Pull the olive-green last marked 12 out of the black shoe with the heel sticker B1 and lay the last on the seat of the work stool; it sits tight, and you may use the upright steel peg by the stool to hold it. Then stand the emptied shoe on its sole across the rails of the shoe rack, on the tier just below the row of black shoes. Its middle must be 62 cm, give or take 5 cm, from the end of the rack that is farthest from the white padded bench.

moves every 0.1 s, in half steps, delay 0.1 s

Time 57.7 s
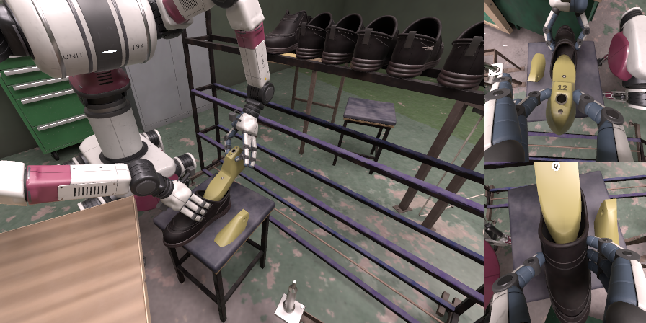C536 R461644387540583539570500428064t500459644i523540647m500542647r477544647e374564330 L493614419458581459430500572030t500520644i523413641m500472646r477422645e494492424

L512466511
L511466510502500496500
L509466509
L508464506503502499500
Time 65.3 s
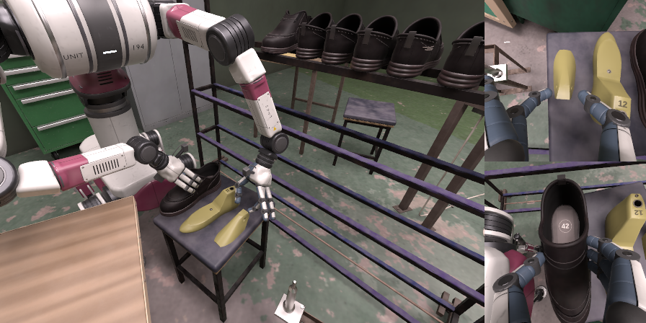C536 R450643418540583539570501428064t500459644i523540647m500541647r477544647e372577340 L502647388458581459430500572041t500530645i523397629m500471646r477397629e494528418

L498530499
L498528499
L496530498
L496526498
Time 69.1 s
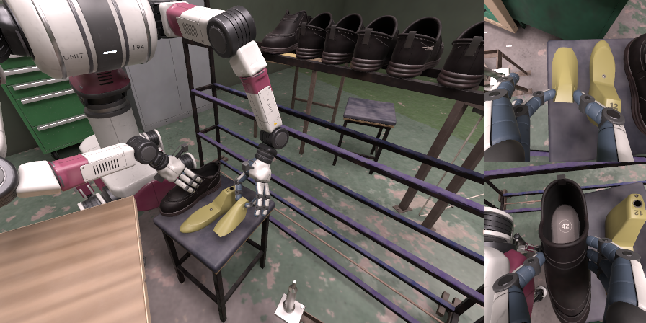C536 R450643418540583539570501428064t500459644i523540647m500541647r477544647e372577340 L501637389456579457431500572024t500520644i523422644m500479646r477422645e495520419

L476454512496504503500
L461466518498508504500
L454482523498510504500
L450492526499512502500
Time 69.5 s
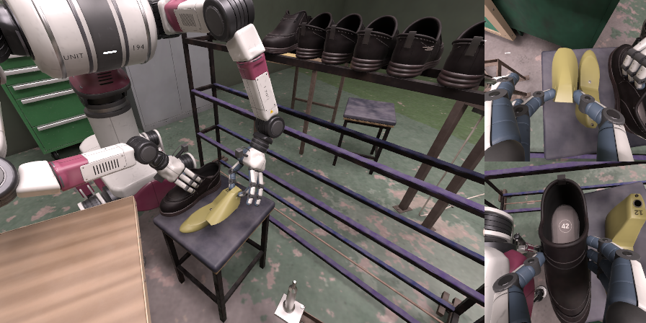C536 R450643418540583539570501428064t500459644i523540647m500541647r477544647e372577340 L492631393452577458435501576024t500520644i523422644m500479646r477422645e493511418

L448498527499512502500
L449502525499510502500
L456510524499508502500
L466516523501506503500
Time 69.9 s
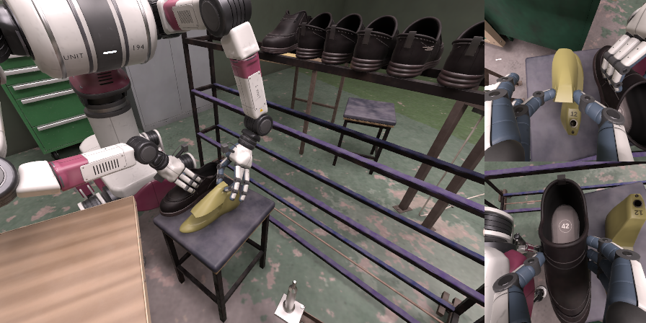C536 R450643418540583539570501428064t500459644i523540647m500541647r477544647e373577340 L483632398449577461440501580024t500520644i523422644m500479646r477422645e492510417

L478522520501504503500
L486524518
L493516510e510512507
hold
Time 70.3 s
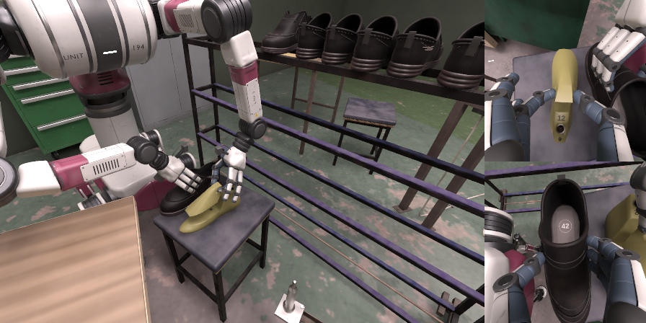C536 R450643418540583539570501428064t500459644i523540647m500541647r477544647e373577340 L479636401448577462441500581024t500520644i523422644m500479646r477422645e493514417

hold
hold
L502512501
L501526503
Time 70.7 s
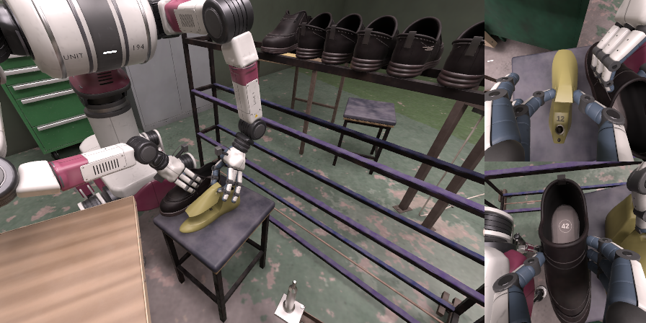C536 R450643418540583539570501428064t500459644i523540647m500541647r477544647e372577340 L479637401448577462441500581024t500520644i523422644m500479646r477422645e493515417

L501532503501500498500
L502528501
L500522500501500498500
L502520501501500498500
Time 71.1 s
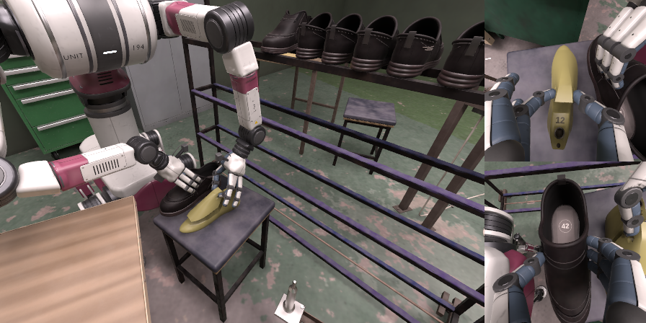C536 R450643418540583539570501428064t500459644i523540647m500541647r477544647e373577340 L479644402449577463441500581024t500520644i523422644m500479646r477422645e494521417

L502516501502500496500
L500512500
Rt500542488i500475494m500476495 L500506500501500498500
L500502500
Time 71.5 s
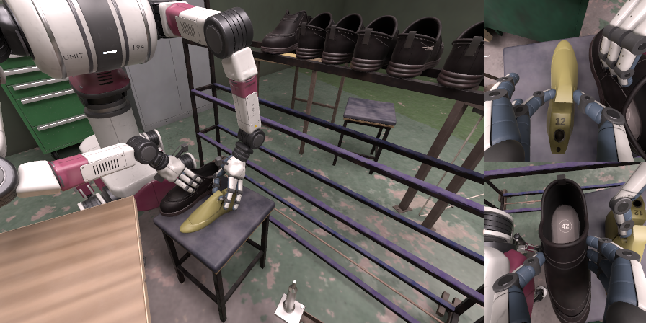C536 R450643418540583539570501428064t500459645i523540647m500541647r477544647e373577340 L479646402450579464441500581023t500520644i523422644m500479646r477422645e493523417

hold
hold
L500502500501498498500
L503504499
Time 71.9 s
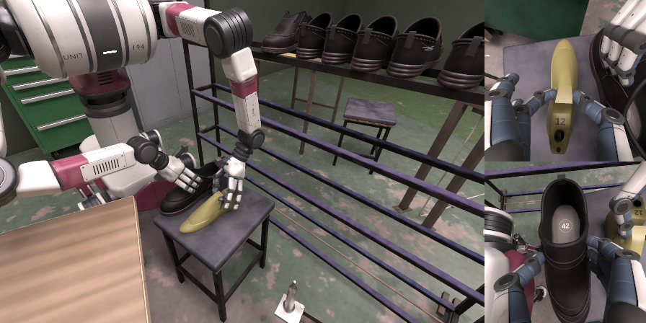C536 R450643418540583539570501428064t500459645i523540646m500541647r477543647e373577340 L480647402451579464441500580021t500519644i523422644m500480645r477422645e493523417

L504506500501498498500
L504508502
L502510501504500497500
L504510502
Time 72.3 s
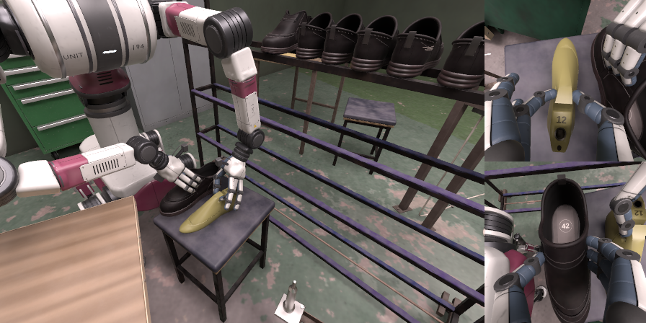C536 R450643418540583539570501428064t500459645i523540646m500541647r477543647e372577340 L480647402452580464440500580021t500519643i523422644m500480645r477422645e493523417

hold
hold
L501512503501500498500
L501514503501502498500
L502516501
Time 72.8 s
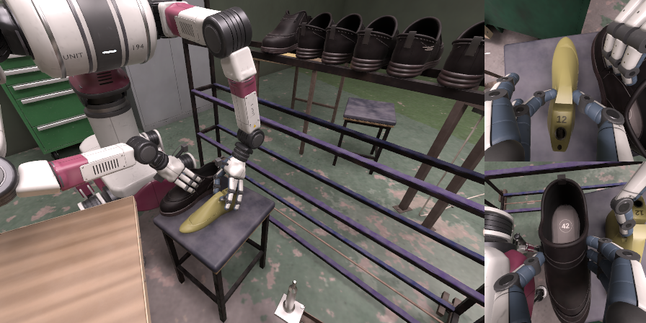C536 R450643418540583539570501428064t500459645i523540646m500541647r477543647e372577340 L480647402452580464440501580021t500519643i523422644m500480645r477422645e493523417

L502518501
hold
hold
L502510501
L502504501
